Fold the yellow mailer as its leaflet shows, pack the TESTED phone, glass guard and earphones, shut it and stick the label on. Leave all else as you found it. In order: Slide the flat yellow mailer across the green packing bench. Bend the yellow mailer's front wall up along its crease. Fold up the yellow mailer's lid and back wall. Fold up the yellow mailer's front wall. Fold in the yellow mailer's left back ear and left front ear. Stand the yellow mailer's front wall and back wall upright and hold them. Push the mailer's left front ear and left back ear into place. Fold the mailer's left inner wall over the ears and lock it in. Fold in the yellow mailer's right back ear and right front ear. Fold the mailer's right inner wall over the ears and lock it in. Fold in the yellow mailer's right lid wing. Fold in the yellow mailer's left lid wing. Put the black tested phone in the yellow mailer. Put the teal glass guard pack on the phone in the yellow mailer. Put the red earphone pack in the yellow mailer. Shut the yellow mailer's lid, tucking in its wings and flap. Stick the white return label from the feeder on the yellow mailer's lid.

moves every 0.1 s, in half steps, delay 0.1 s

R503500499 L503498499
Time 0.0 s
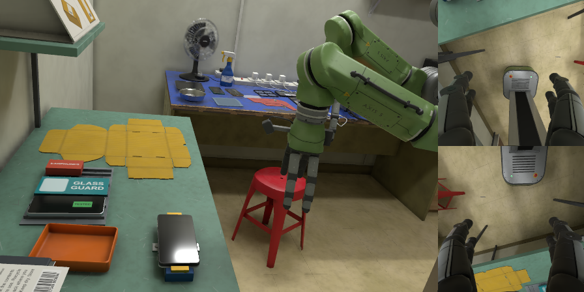C522 R579577490500600500488500401126t518426647i518574647m482574647r482426647e651542496 L552591425500600500512500599126t518574647i518426647m482426647r482574647e624545403

Lt500502499i500498499m500498499r500502499
Lt500510495i500490495m500490495r500510495
Lt500519488i500480489m500480489r500520489
Lt500523483i500475484m500475484r500525484
Lt500519485i500480486m500480486r500520486
Lt500510491
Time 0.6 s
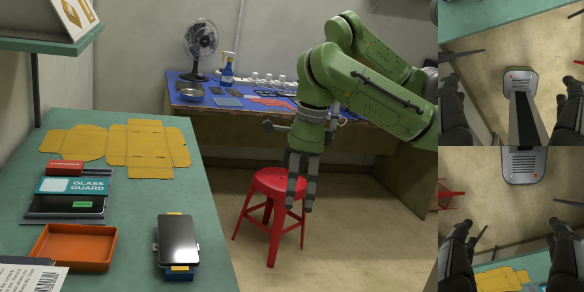C522 R580577490500600500488500401126t518426647i518574647m482574647r482426647e651542496 L552591425500600500512500599126t518597631i518403633m482403633r482597633e624545403

hold
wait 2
Rt500498499i500503499m500503499r500497499
Rt500490495i500510495m500510495r500490495
Rt500481488i500520489m500520489r500480489
Rt500476483i500524484m500524484r500476484
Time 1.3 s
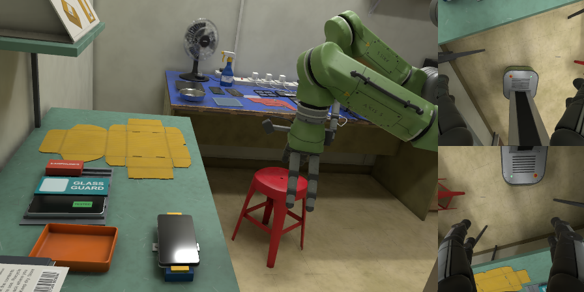C522 R580577490500600500488500401126t518417642i518582643m482582643r482418643e651542496 L552591425500600500512500599126t518601627i518398629m482398629r482602629e624545403

Rt500482485i500520486m500520486r500480486
hold
Ri500506495m500506495r500494495
hold
R502498501t500500501i500500499m500500499r500500499
R490498520510492504500t500506505i500493504m500493504r500507504 L484496481490502508500t500494505i500507504m500507504r500493504
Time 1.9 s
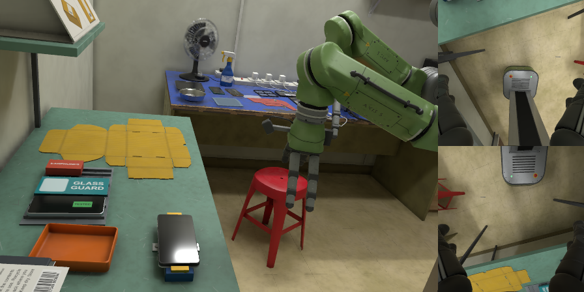C522 R580577490500600500488500401126t518399627i518602629m482602629r482398629e651542496 L552591425500600500512500599126t518601627i518398629m482398629r482602629e624545403

R473500551524478510500t500512510i500487508m500487508r500513508 L458490450477508521500t500488510i500513508m500513508r500487508
R462500573535468512500i500487508m500487508r500513508 L441484428469512528500i500513508m500513508r500487508
R456498579539466513500t500511508i500488508m500488508r500512508 L436480421463512529500t500489508i500512508m500512508r500488508
R451494580544466513500t500512508i500488508m500488508r500512508 L434472420461512530500t500488508i500511507m500511507r500489507
R447492578546466512500t500511507i500489507m500489507r500511507 L436464418461512530500t500488508i500512508m500512508r500488508
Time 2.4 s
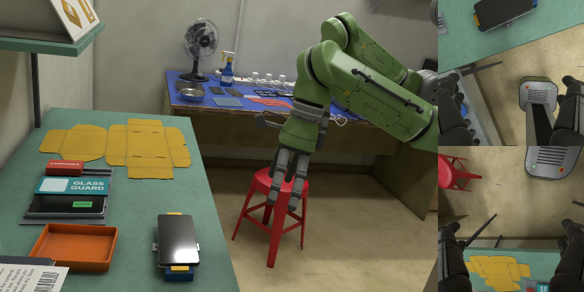C522 R570577507489596524510525404126t518413638i518586639m482586639r482414639e648546496 L539587409480595477518526595126t518588638i518413638m482413638r482587638e623546403

R445488574546466512500t500510507i500489507m500489507r500511507 L438456417461512530500t500489507i500512507m500512507r500488507
R443484573548464511500t500501500i500494502m500494502r500506502 L441448417458514530500t500498501i500506503m500506503r500494503
R439478568550464510500t500514504i500474507m500474507r500526507 L444438416453514530500t500485504i500526507m500526507r500474507
R437476564551464508500t500501500i500498501m500498501r500502501 L447430415452514529500t500499500i500502501m500502501r500498501
R433472555554462508500t500501501 L450422417448514527500
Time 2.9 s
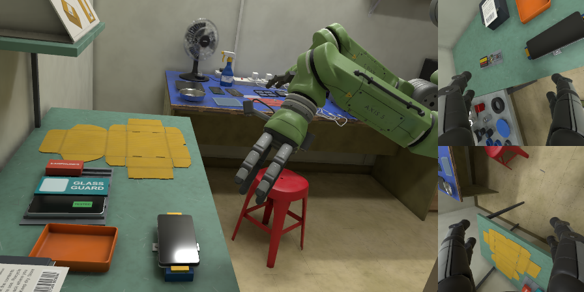C522 R554573527469577555534563430123t518428646i518566648m482566648r482434648e645552496 L521573386453572449517564575123t518571647i518433648m482433648r482567648e623549402

R430468549555460506500t500497499i500503500m500503500r500497500 L454412418445516527500t500505499i500495500m500495500r500505500
R429464539558460505500t500500501i500505499m500505499r500495499 L460404424442516525500t500501500i500496499m500496499r500504499
R428460529561460505500 L466396430440516524500
R426454513563458504500 L471392440437518522500
R426450501566458503500 L476392452435520518500
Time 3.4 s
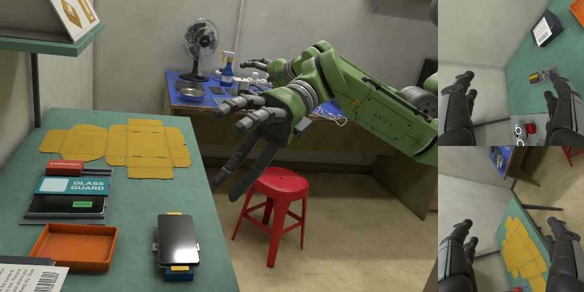C522 R536564538447547571547586479126t518426647i518573647m482573647r482427647e644557496 L510551367434533432508592538126t518574646i518428647m482428647r482572647e624551400

R427448488568458500500 L480396471431522516500i500499500m500499500r500501500
R430448473569458498500 L484398488431524514500
R434446459571458499500 L484408511428526510500
R439448446574458499500 L483420532429530505500
R442452434577458498500 L481434557430536504500
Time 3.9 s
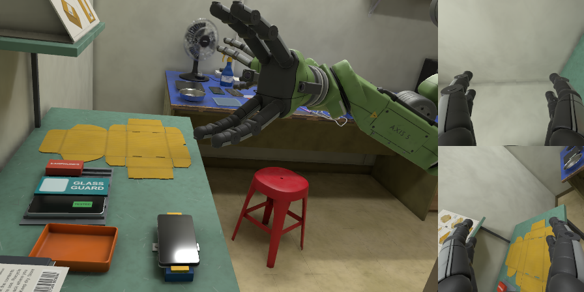C522 R514548532419502559542572555126t518426647i518574647m482574647r482426647e641560496 L502520363418480446496596471126t518574646i518426647m482426647r482574647e628554398

R450458422578458496500 L479448579431540502500
R456466412579460494500 L479468602432544500500
R460474405580462493500 L480484619433546498500
R467488402581462491500 L485500632434548497500e489498498
R474500402581462491500e492498502 L490514642435552495500e485488498
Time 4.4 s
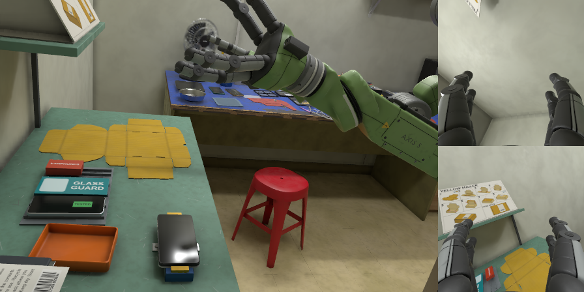C522 R501539509404478519517512598126t518426647i518574647m482574647r482426647e637561496 L496510389408462499476562425126t518574646i518426647m482426647r482574647e628554397

R481514406582462489500 L501530646435552495500e482488498
R486528409579464486500e489504503 L509546645436550493500e477488500
R493536416578464487500 L516558637436550493500e474488500
R498546423578462485500 L524566628438550494500e468486502
R507552436574462482500 L531576613438548494500
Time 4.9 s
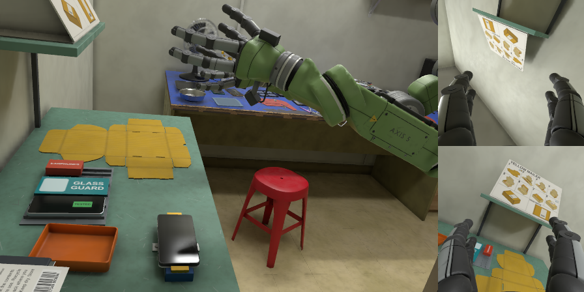C522 R496545486403489479487449585126t518426647i518574647m482574647r482426647e634561497 L497520424416479551445521419126t518574646i518426647m482426647r482574647e624552397

R514556447573462481500 L537582600436546493500
R524560461571462480500 L541588582437544492500
R530558474566464480500 L544588565439542493500
R536558487563464478500 L546588547441540492500
R542554497561462477500 L547586531441538492500
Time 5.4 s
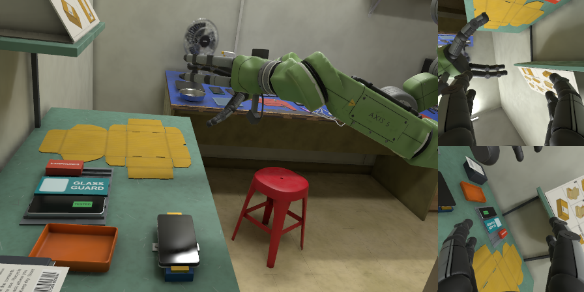C522 R501563472419533452453415522126t518426647i518574647m482574647r482426647e627557497 L508546451447526580415483449126t518574646i518426647m482426647r482574647e616549399

R548548511559462477500 L546582512443534493500
R551544520554464477500 L543578498443532493500
R555540529552464476500 L541572483446530492500
R558536536551464475500 L539566470449528492500
R560530544546466475500 L535560458449526492500
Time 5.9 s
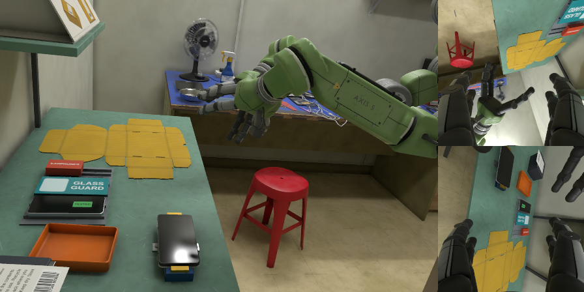C522 R515577477446572456440430461126t518426647i518574647m482574647r482426647e623552498 L520569451472568568404473488126t518574646i518426647m482426647r482574647e611545401

R561526549544466475500 L532552449449524492500
R561522554542466474500 L530544441451524491500
R559518557540466473500 L528538432451522491500
R558514562540468473500 L526530424451518491500
R557510564537468474500 L524524419452516489500
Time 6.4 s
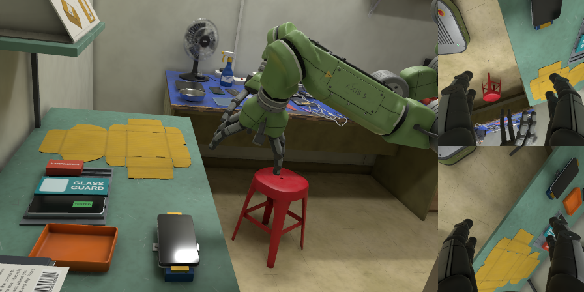C522 R530584490472593474445463425126t518426647i518574647m482574647r482426647e621548499 L527581437489591539404480518126t518574646i518426647m482426647r482574647e609543402

R555506562534468472500 L523516413454514490500
R553502563532468471500 L521508409454514490500
R539498547523476479500 L514502431465510492500
R518498520511488490500 L507500469
L504500493
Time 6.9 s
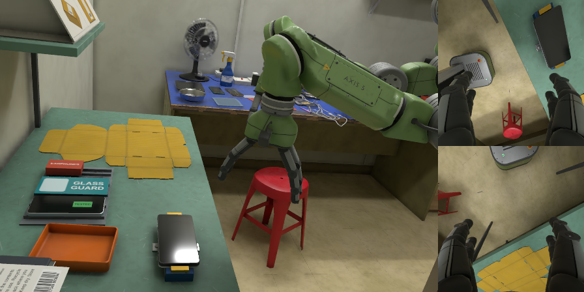C522 R544585507498600499464498407126t518426647i518574647m482574647r482426647e619543500 L532585414499600502406498534126t518574646i518426647m482426647r482574647e607540402

L503500499498500499500
hold
L502498501
hold
hold
R506498499 L504498500
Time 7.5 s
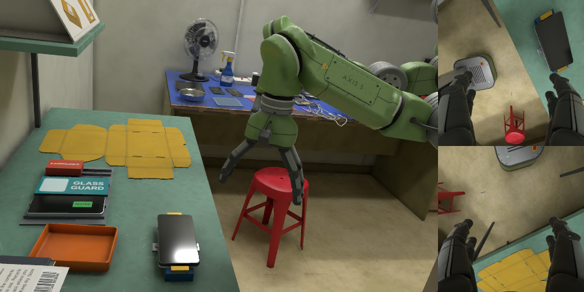C522 R544585507500600500466500406126t518426647i518574647m482574647r482426647e618543499 L532585413500600500406500535126t518574646i518426647m482426647r482574647e607540403

hold
hold
L502498501
hold
hold
B502496503
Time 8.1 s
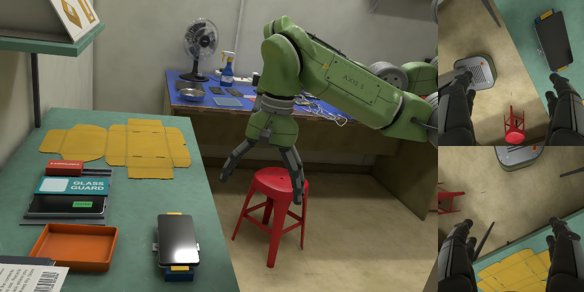C522 R544585507500600500465500406126t518426647i518574647m482574647r482426647e619543499 L533585413500600500406500535126t518574646i518426647m482426647r482574647e607540403

L503498499 B505488508
B509480514
B512472519
B515465524
R500502507 B518459528
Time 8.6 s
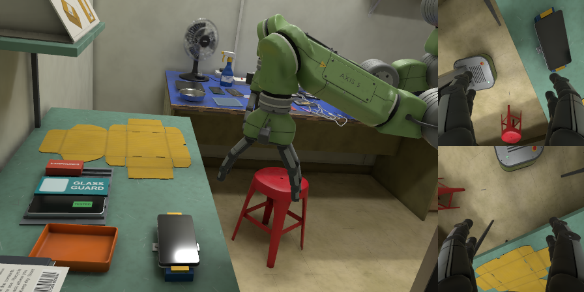C522 R538585512500600500471500404126t518426647i518574647m482574647r482426647e612543509 L531585417500600500404500529126t518574646i518426647m482426647r482574647e606540412

B522453532
B524448536
B526444539
B528440542
B529438543
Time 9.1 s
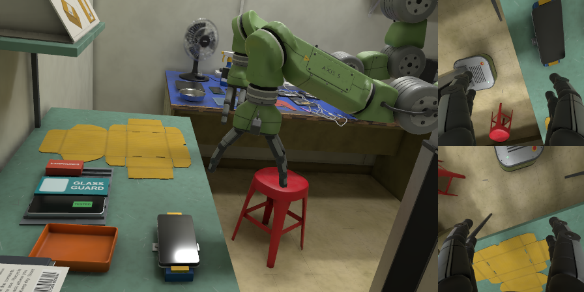C522 R519585523500600500484500401126t518426647i518574647m482574647r482426647e593543530 L525585429500600500401500516126t518574646i518426647m482426647r482574647e600540433

B530436545
B530436545
B530435545
B530436544
B529438543
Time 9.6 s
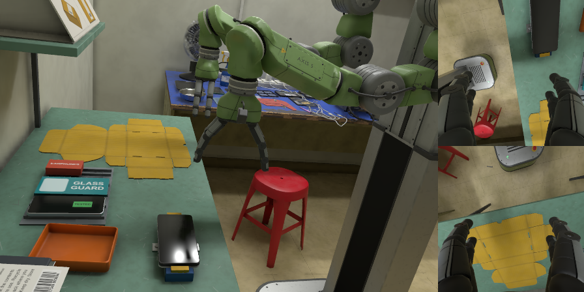C522 R494585534500600500501500400126t518426647i518574647m482574647r482426647e567543553 L517585442500600500400500499126t518574646i518426647m482426647r482574647e590540458

B527442541
B525446538
B523450534
B520455531
B517462527
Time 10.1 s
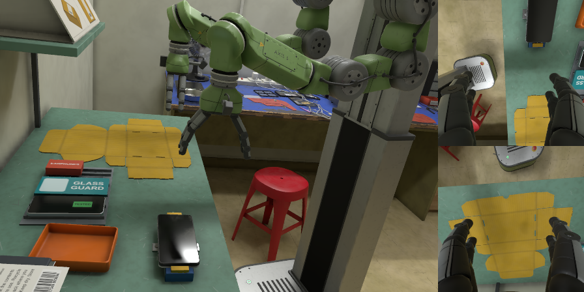C522 R473586539500600500514500401126t518426647i518574647m482574647r482426647e542543568 L508585451500600500401500486126t518574646i518426647m482426647r482574647e579540477

B514469522
B511476517
B507483512
B504491506
hold
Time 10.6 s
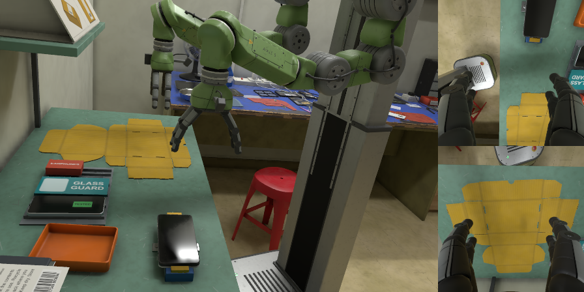C522 R464586540500600500520500402126t518426647i518574647m482574647r482426647e532543573 L504585454500600500402500480126t518574646i518426647m482426647r482574647e573540484

hold
hold
hold
hold
hold
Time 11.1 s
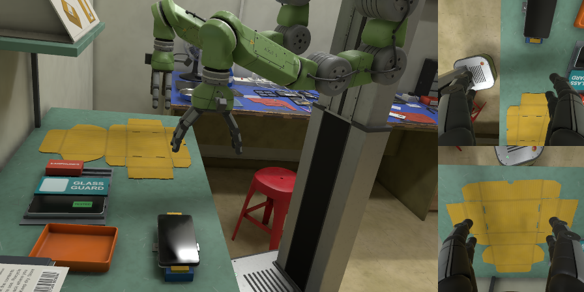C522 R465585540500600500520500402126t518426647i518574647m482574647r482426647e532543573 L504585454500600500402500480126t518574646i518426647m482426647r482574647e573540484

R501504503 L501502503
R502512501e498514499 L503512502e498514499
R504520500e498522499 L504520500e498524499
R504516500e498520499 L503520499e498520499
Le497508498
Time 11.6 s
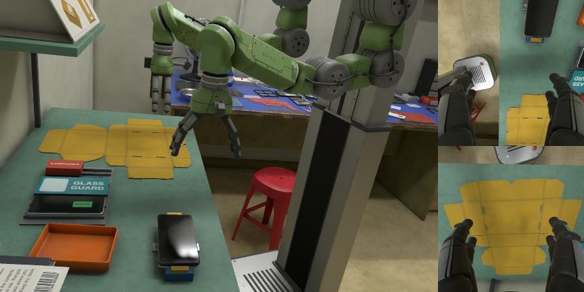C522 R465589540500600500520500402126t518426647i518574647m482574647r482426647e532547573 L504589454500600500402500480126t518574646i518426647m482426647r482574647e573544484

R500500500 L502500501
hold
hold
R477508507 L477506530
R452518510 L451514561
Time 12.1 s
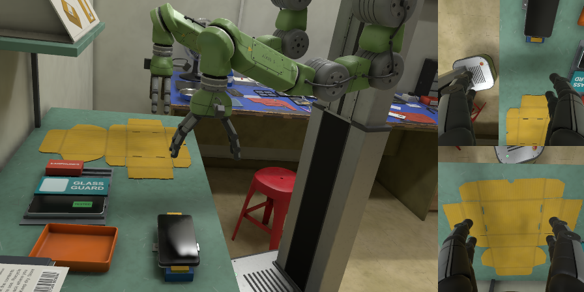C522 R463590540500600500520500402126t518426647i518574647m482574647r482426647e530547572 L502589456500600500402500480126t518574646i518426647m482426647r482574647e572544485

R438524513 L438518574
R438524513 L438518574
R439522514 L440518574
R440522513 L440516574
R443524512499498502500 L443516573501498503500
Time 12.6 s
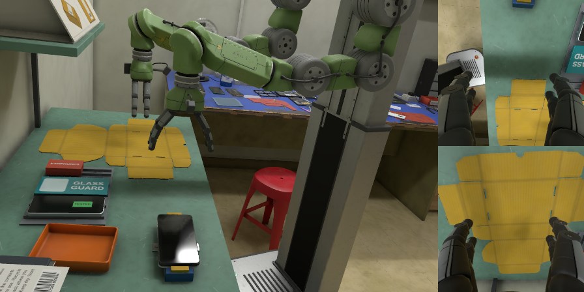C522 R446596544501600500520500402126t518426647i518574647m482574647r482426647e517547570 L485595476501600500402501480126t518574646i518426647m482426647r482574647e560543490

R446530511 L441516572
R450536512499500509500 L441520572
R454542509499500513500 L443524570
R460548508499500513500 L446534568
R465546507498500511500 L448542565
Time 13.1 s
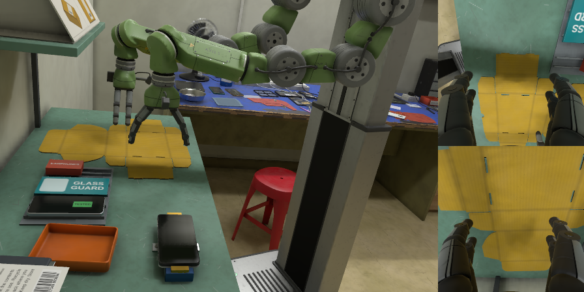C522 R433606546496600499521500402126t518426647i518574647m482574647r482426647e510547570 L471600493501600500402501479126t518574646i518426647m482426647r482574647e549540495

R481530505 L449548563
R494508501 L454546556
L473528533
R503498499 L494508510
hold
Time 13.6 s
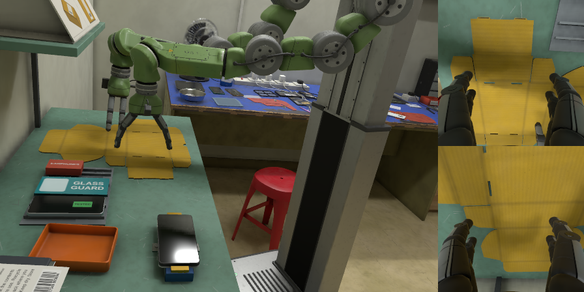C522 R429611547493600499521500402126t518426647i518574647m482574647r482426647e508549571 L459611506501600500402501479126t518574646i518426647m482426647r482574647e536536502

L505498496
hold
R503498499
hold
hold
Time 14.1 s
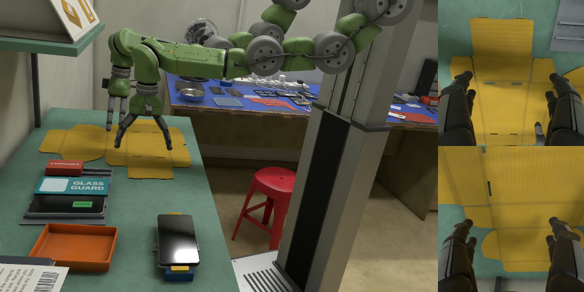C522 R429611547493600499521500402126t518426647i518574647m482574647r482426647e508549571 L459611506500600500402500479126t518574646i518426647m482426647r482574647e536537501

L505498496
hold
hold
hold
R501518498501500494500 L504520500
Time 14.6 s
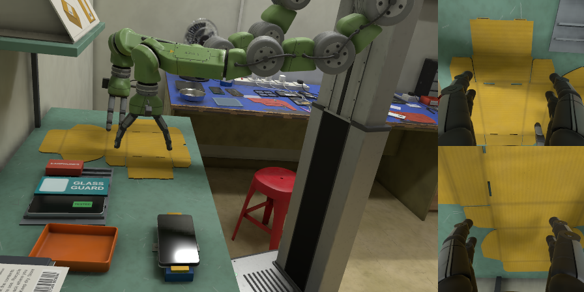C522 R429611547493600499521500402126t518426647i518574647m482574647r482426647e508549571 L460611506500600500402500479126t518574646i518426647m482426647r482574647e537537501

R499538497503500488500 L503538502
R499540497502500489500 L502542501
R502532497500500496500 L500534500
R504528498 L504530500
R504522500 L507522500
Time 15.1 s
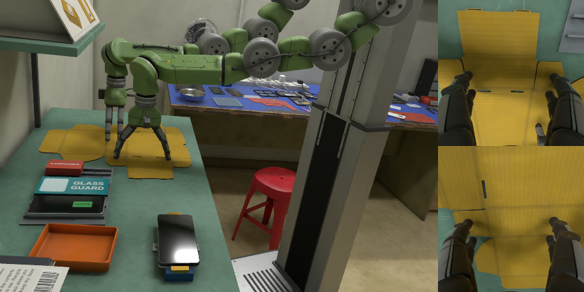C522 R429620546500600500521500402126t518426647i518574647m482574647r482426647e503546569 L459620506500600500402500479126t518574646i518426647m482426647r482574647e535538501

R506512501 L506512499
R509506501 L508506498
R529506506 L527506502
R552506511501502498500 L547506508500502500500
R566506515501504498500i500499500 L562506510500504500500r500499500
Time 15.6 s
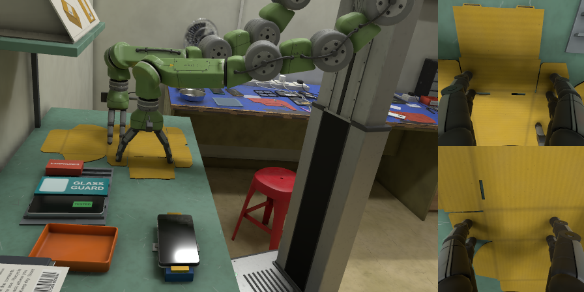C522 R431622547499600500521500402126t518426647i518575647m482574647r482426647e505548569 L462622507500600500402500479126t518574646i518426647m482426647r482575647e536540502

R570506515501504498500r500501500 L566506510500504500500m500501500
R570506515t501500500m500499500 L565506509500504500500t500500501
R567506513501504498500i500499500 L560506509i500500499r500498500
R564506514r500501500 L560506509500504500500
R562506515501504498500m500499500 L556506509t500499500
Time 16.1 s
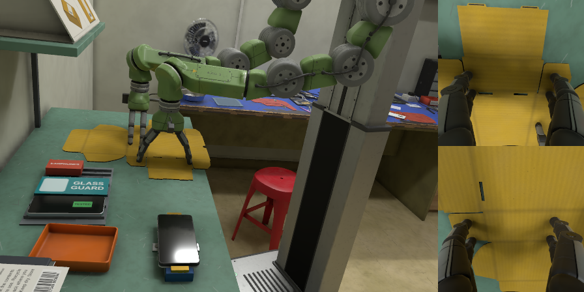C522 R448622551499600500517500401126t518425646i518574646m482574647r482426646e521557574 L477622509500600500402500483126t518575647i518426647m482427647r482574646e552549502

R543506510t500501500 L539506505
Rm500499500r500501500 Lt500498500
Ri500498501 Lm500499499r500500501
Rt500502500 Li500500501m500499500
L506500499t500496501i500505501m500503500r500496501
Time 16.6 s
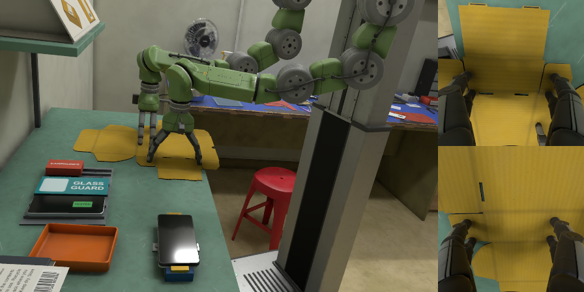C522 R454622552499600500516500401126t518425646i518575646m482574646r482426646e528560576 L483622510500600500401500484126t518574646i518426646m482426646r482573647e559552502

R504504500 L507484500500500500500t500491501i500511501m500509501r500491500
Rt500502501 L509466501t500488500i500513500m500512500r500489499
Rr500501501 L520460510500500507500t500490500i500511500m500511500r500490500
Ri500497501 L536472518500500512500t500492499i500511499m500511499r500490499
Rm500498501r500502501 L546484521499502516500t500494500i500511500m500511500r500488500
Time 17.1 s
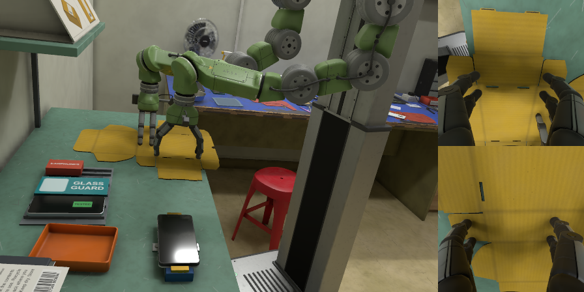C522 R454622552499600500516500401126t519425646i518575646m482574646r482425646e528560576 L487615512495600500401495484103t518560647i518441647m482440647r482560647e567553502

Rt500502501r500502501 L549492523498502518500t500495500i500512500m500511500r500489500
L550496522499500516500t500494500i500512500m500512500r500488500
L549496523499500516500t500493500i500505500m500510500r500495500
Rt500503501 L549496523499500516500t500492500i500505500m500505500r500495500
Rt500503502i500497502r500502501 L551498524499500516500t500491500m500503500r500496500
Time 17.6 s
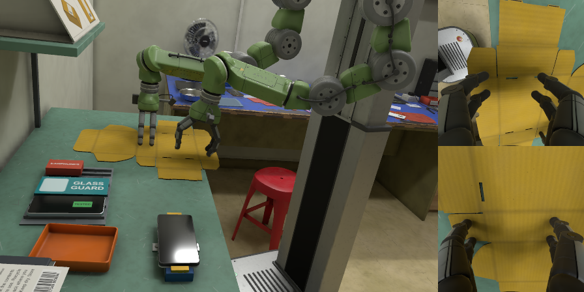C522 R454622552499600500516500401126t518425646i518574646m482574646r482426646e528560576 L498614518480598499403480485082t518552647i518454647m482455647r482547647e583558501

L547498527498500518500t500497500i500510500m500510500r500490500
L545500530499502521500t500482498i500533494m500533494r500467494
Rm500499501r500502501 L540504534499502521500t500499500i500499500m500499500r500499500
L535508538500500523500t500498500i500497500m500496500r500503500
L529514541500500523500t500506500i500482502m500482502r500517502
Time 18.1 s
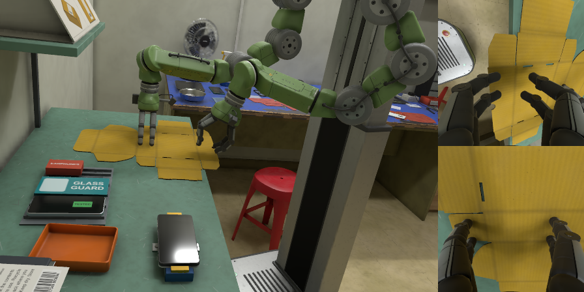C522 R454622552499600500516500401126t518426647i518574647m482574647r482426647e528560576 L509614526463593498408463486053t518539646i518471646m482471646r482529645e602561498

L522520540498500522500t500502500
L509530527499502516500
Ri500497501 L497538512i500498500
Rt500503500 L485526502501500503500
L479510499
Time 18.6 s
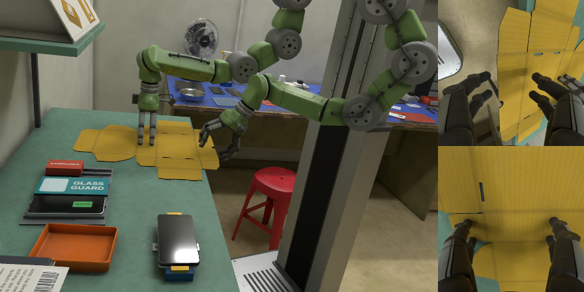C522 R454622552499600500516500401126t518426647i518574647m482574647r482426647e528560576 L511621533450587498414450486070t518543647i518457647m482457647r482542647e607564494

L477500495
L479494496
Ri500497501 L485478498
Ri500497500 L489458498501500503500
Rt500501500 L489434498500500504500
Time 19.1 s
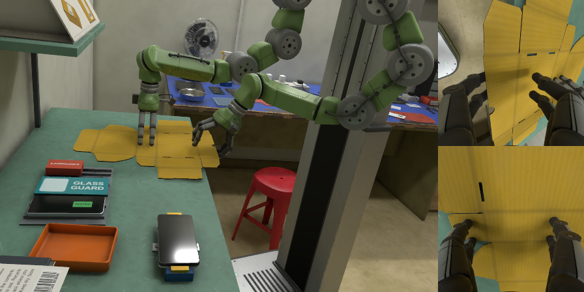C522 R454622552499600500516500401126t518427646i518574647m482574647r482426647e528560576 L506618532450586498415450486070t518543647i518457647m482456647r482542647e605564496

L483416497500500504500
Rt500501501 L472408497500500504500m500502500
L461404495499500506500m500503500
Rm500499500r500502500 L448402493499500506500
Ri500498502 L438406490499500506500i500501500m500504500
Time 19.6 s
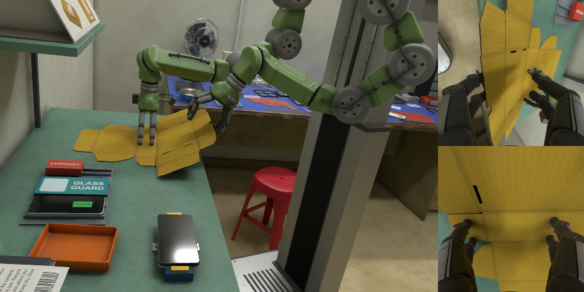C522 R454622552499600500516500401126t518426647i518574646m482574647r482426647e528560576 L497593531445584498417445487071t518543647i518456647m482455647r482542647e598559499

L434420490
L437438492500498504500i500502500m500504500
L459462494m500504500
Ri500497501 L485482498
R504506500500500500500 L498494499499500502500i500502500
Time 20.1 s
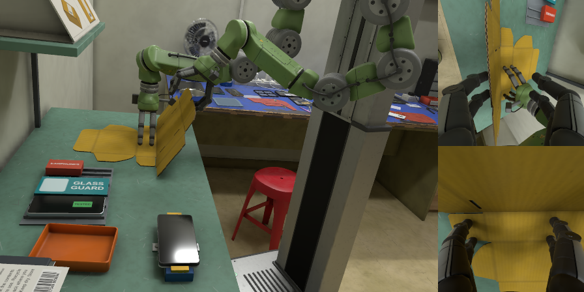C522 R454622552499600500516500401126t519426647i518574647m482574646r482427647e528559576 L484580529443582497419443486071t518543647i518457647m482456647r482542647e587555504

Rr500500501
hold
hold
Rt500506500i500494500m500494500r500506500 L524516503t500494500i500501500m500501500r500494500
Rt500511500i500489500m500489500r500512499 L545530507t500489500i500500499m500500499r500489500
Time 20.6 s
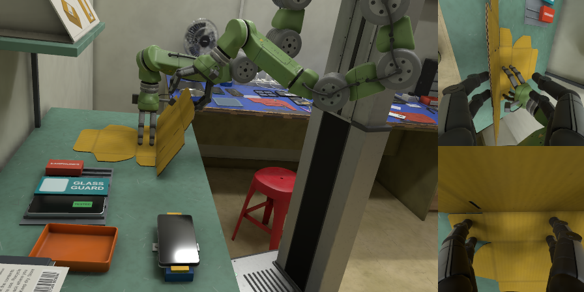C522 R454622552499600500516500401126t519426646i518574646m482573646r482427647e528560576 L486581529442582497419443486069t518542647i518457647m482457647r482542647e588556503

Rt500512500i500488500m500488500 L559532508t500488500i500499500m500499500r500488500
Rt500512500i500486500m500487500r500512500 L559524508t500488500r500488500e547514482
Rt500510501i500486501m500487501r500513501 L560510509t500488500r500488500e544510482
R503500502t500510501i500485501m500486501r500514501 L556498511500500496500t500488500r500488500
R501462506498502499500t500508501i500485501m500486501r500514501 L527508521500500477500t500498499i500507500m500506500r500496499
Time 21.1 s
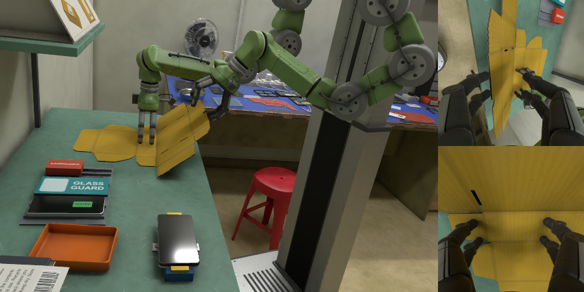C522 R454621552500600500516500401103t519440646i518559646m482558646r482443646e528560576 L501585531443582497419443486051t518523647i518456647m482456647r482524647e600558498

R497424512491504499500t500506500i500486500m500487500r500513500 L491532530501500456500t500494498i500516499m500515499r500491497
R482420533475512499500t500505500i500487500m500488500r500512500 L461554530503500450500t500497500i500502500m500502500r500498500
R470444557462522497500t500506500i500489500m500489500r500511500 L448572527502500452500i500503500m500503500r500497501
R465468568453526497500t500508500i500494500m500495500r500505500 L448584520502500459500i500504500m500504500
R465482568450528497500t500510500i500496500m500496500r500504500 L455588512503500469500i500512500m500512500
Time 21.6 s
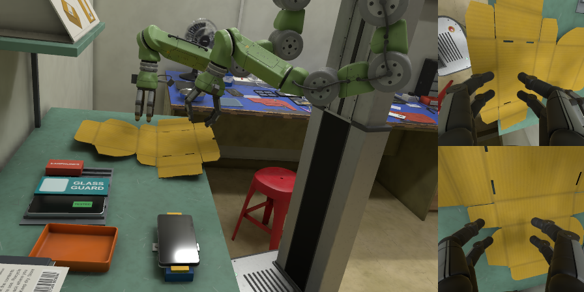C522 R449607562499597475502475403074t518450647i518540646m482540647r482460647e526555584 L493601538480598498403480486038t518518647i518464647m482463647r482519647e575552509

R466486563452528498500t500511500m500498500 L475588503503500480500i500512500m500512500r500499500
R466488559453526497500t500505500i500490499m500490499r500510499 L491584499503500488500i500512500m500512500
R463494552452526498500t500520497i500468492m500468492r500532492 L502570497503500492500t500495499i500506499m500506499r500493498
R454504544452528498500t500503500i500500501m500501500r500499500 L501552498t500482493i500523491m500523491r500475489
R442516533452528498500m500508501 L501528498500500500500t500501500i500502500m500502500r500501500
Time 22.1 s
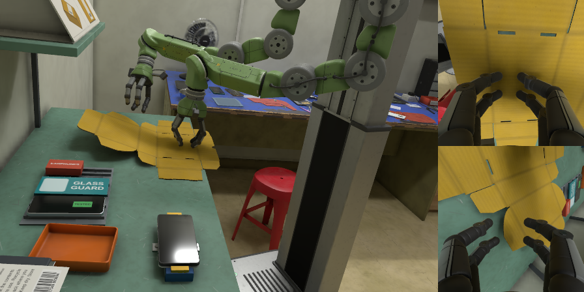C522 R439604575492579439481439423040t518467646i518523643m482523644r482478644e521554595 L489620539493600499401493485022t518516646i518478646m482478646r482516646e566553512

R435522521453526499500 L503510499i500501502m500501502
R438526509461524499500 Li500493505
R443526500465520500500i500503500 Lt500506502i500493504m500494504r500507502
R450524497469518500500 Lt500501501i500493504m500493504
R471512498484512499500 Li500492503
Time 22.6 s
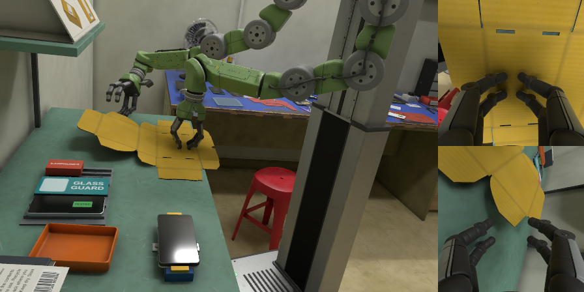C522 R421610578476548415466414461059t518462647i518537647m482538646r482462647e502547608 L489621539493600499401493485017t518519647i518486645m482486645r482518646e565553512

R492504497 Lt500499500i500491504m500492504
Li500491503m500492503
Li500490503m500491503
Li500490503m500491503
Li500489503m500490503
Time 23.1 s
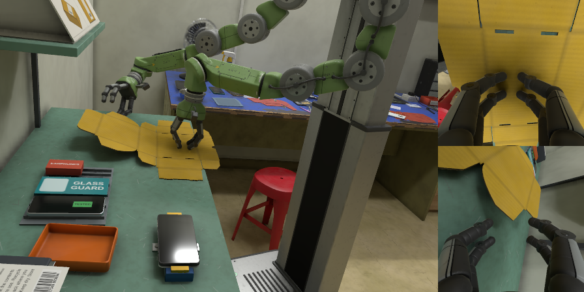C522 R419611578475547415465414463059t518462647i518538647m482538646r482462647e500547608 L488621539492600499401492485018t518518647i518485646m482484646r482518646e565553512

R502496497
Li500489503m500490503
Li500489503m500490503
hold
R504498498 Li500489503m500490503
hold
